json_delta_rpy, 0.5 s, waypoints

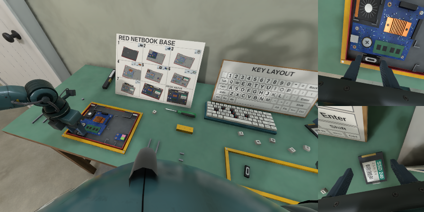R 348 -724 881, 1 1 -100, 4 -100 -1, 87. L 403 300 855, 2 0 -100, -35 -94 0, 43. Base. Head -5 48. Camera 108 -7 1301, 67 -6 -74, -9 -100 0

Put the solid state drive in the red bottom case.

{"right": {"position": {"x": 0.0, "y": 0.0, "z": -1.0}}, "left": {"position": {"x": -33.2, "y": 38.7, "z": 76.3}, "rotation": {"roll": 0.2, "pitch": 0.6, "yaw": 19.7}}, "base": {"forward": 0.0, "left": 0.3, "turn_left": 0.0}}
